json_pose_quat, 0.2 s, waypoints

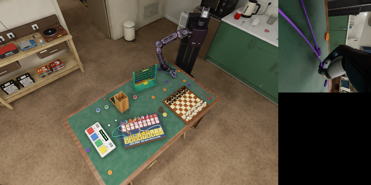R 389 -208 29, 47 50 -72, -73 69 0, 1, tips 13 30 104, 13 49 106, 6 37 54, -8 34 49, -18 33 44. Base. Camera 1727 -505 1472, -58 -6 -81, -11 99 0
{"arm": {"position": [0.389, -0.208, 0.029], "rotation": [0.341, -0.368, 0.852, 0.147], "gripper": 0.001, "thumb": [0.013, 0.030, 0.104], "index": [0.013, 0.049, 0.106], "middle": [0.006, 0.037, 0.054], "ring": [-0.008, 0.034, 0.049], "little": [-0.018, 0.033, 0.044]}, "base": [0.000, 0.000, 0.000]}

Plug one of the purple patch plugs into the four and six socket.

{"arm": {"position": [0.389, -0.209, 0.083], "rotation": [0.342, -0.369, 0.852, 0.148], "gripper": 0.000, "thumb": [0.013, 0.037, 0.102], "index": [0.014, 0.040, 0.103], "middle": [0.006, 0.037, 0.053], "little": [-0.018, 0.034, 0.044]}}
